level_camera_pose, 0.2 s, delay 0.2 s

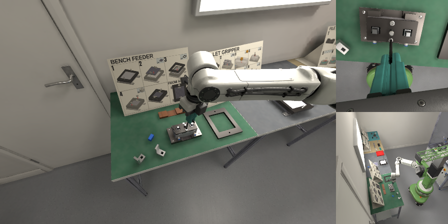R 91 413 304, 0 100 0, 85 0 53, 4. Base. Head -22 50. Camera 569, 0 77 64, 100 0 0
R523603326500600500585500553004 B500500500 E500500

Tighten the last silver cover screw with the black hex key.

R521599332500600500575500566000 E499499
